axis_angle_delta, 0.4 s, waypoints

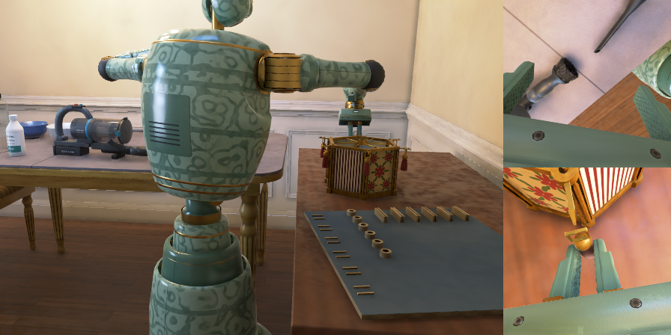R 502 -288 120, -49 -28 -83, -49 87 0, 16. L 341 392 241, 1 -1 -100, -50 -87 0, 110. Base. Camera -1012 -920 435, 79 56 -25, 58 -81 1

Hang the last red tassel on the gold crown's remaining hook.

right position: -2.1 -1.2 -0.3; rotation: 0.10 0.79 -0.61 0.1; gripper: 1.1
left position: 0.0 0.0 0.0
base: 0.0 0.0 0.0
